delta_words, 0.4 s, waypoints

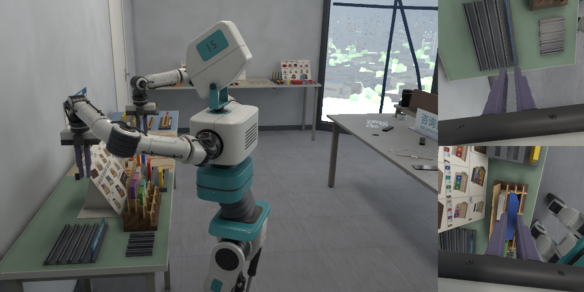R -352 535 1759, 0 100 1, 100 0 8, 15. L -487 541 1346, -1 100 1, 100 1 8, 14. Base. Camera 864, 0 31 95, 100 0 0

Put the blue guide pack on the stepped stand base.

R right 2 down 106 near 19 tipaway 0 close 15 L right 0 B500500500
